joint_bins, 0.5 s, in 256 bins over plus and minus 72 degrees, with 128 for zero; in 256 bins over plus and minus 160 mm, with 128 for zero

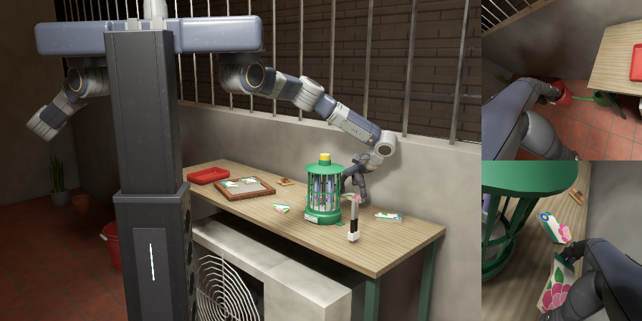R joints 44 73 118 47 -68 -85 -140, 347 -572 48, 0 0 -100, 80 60 0, 86, tips 15 -4 125, 24 98 125, 6 97 125, -10 40 59, -21 40 53. L joints 57 62 -56 110 48 -97 28, 497 267 331, 0 0 -100, -100 0 0, 96, tips 15 12 123, 21 -106 124, 4 -106 125, -13 -107 122, -28 -104 102. Torso joints 675. Base. Camera -1032 -297 568, 96 8 -27, 8 -100 -3

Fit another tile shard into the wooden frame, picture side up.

127 130 127 131 128 126 128 190 128 128 128 128 128 128 128 128 128 128 130 127 128 128 128 128 128 128 128 128 128 128 255 128 128 128 128 128 128 128 128 128 128 128 128 128 128 128 128 128 128 128
